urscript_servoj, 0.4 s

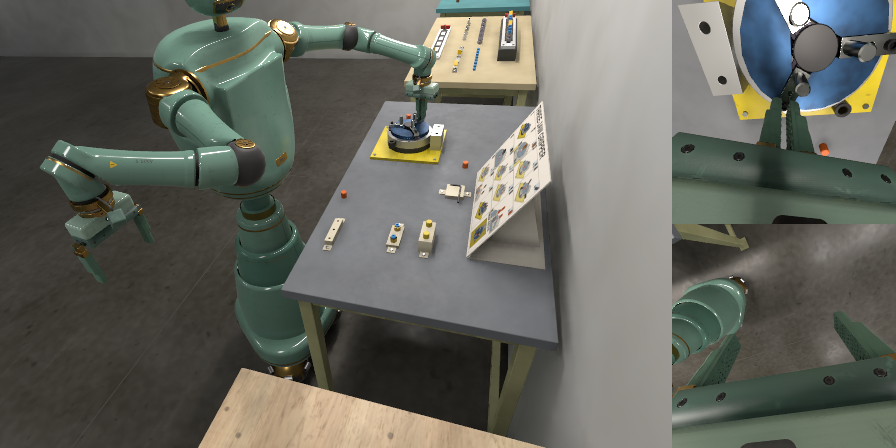R joints 83 17 77 118 38 139 -7, 162 -579 274, 0 0 -100, 0 -100 0, 110. L joints 55 72 -63 81 108 -94 -65, 431 529 103, 1 1 -100, -99 17 0, 8. Torso joints 418. Base. Camera 855 -909 805, -40 67 -63, 89 44 -10
servoj([1.4511, 0.3009, 1.3513, 2.0562, 0.6709, 2.4305, -0.1227]) # right
rq_move(0) # right
servoj([0.9673, 1.2577, -1.1005, 1.4059, 1.8822, -1.6328, -1.1312]) # left
rq_move(237) # left
set_torso([0.418])
set_base([0.000, 0.000, 0.0000])

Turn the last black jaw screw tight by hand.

servoj([0.9698, 1.2543, -1.1006, 1.4001, 1.8827, -1.6363, -1.1303]) # left
rq_move(214) # left
